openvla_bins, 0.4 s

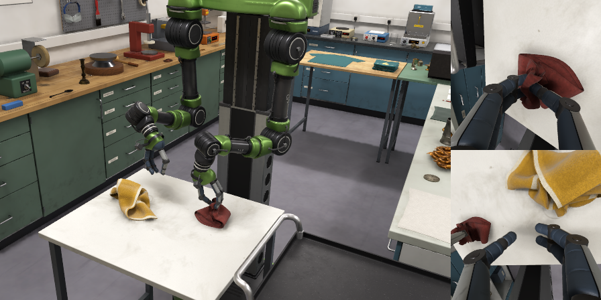R -261 80 1704, 10 97 24, -78 -7 62, 30, tips 0 -24 145, 12 23 146, -12 23 146. L -35 199 1619, 39 89 22, -85 26 46, 0, tips 0 12 144, 12 -3 147, -12 -3 146. Base. Camera 1045, 4 -91 -41

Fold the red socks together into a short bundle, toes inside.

128 128 128 128 128 128 62 128 128 128 128 128 128 128 128 128 108 136 142 122 135 112 0 128 135 133 128 120 132 128 121 132 128 128 128
